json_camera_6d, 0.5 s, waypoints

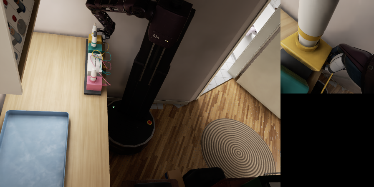R -282 -391 1824, -27 76 59, -17 -64 75, 10, tips 10 29 104, 20 51 105, 3 51 105, -8 36 47, -18 35 43. Base. Camera 1290, 24 -59 -77
{"arm": {"position": [-0.282, -0.391, 1.824], "rotation": [-0.947, -0.101, -0.305, -0.173, -0.640, 0.749], "gripper": 0.010, "thumb": [0.010, 0.029, 0.104], "index": [0.020, 0.051, 0.105], "middle": [0.003, 0.051, 0.105], "ring": [-0.008, 0.036, 0.047], "little": [-0.018, 0.035, 0.043]}, "base": [0.000, 0.000, 0.000]}

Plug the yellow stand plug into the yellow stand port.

{"arm": {"position": [-0.281, -0.392, 1.822], "rotation": [-0.946, -0.102, -0.306, -0.173, -0.640, 0.748], "gripper": 0.015, "thumb": [0.010, 0.027, 0.104], "index": [0.020, 0.055, 0.105], "middle": [0.003, 0.053, 0.105], "ring": [-0.008, 0.035, 0.047], "little": [-0.018, 0.035, 0.043]}, "base": [0.000, 0.000, -0.001]}
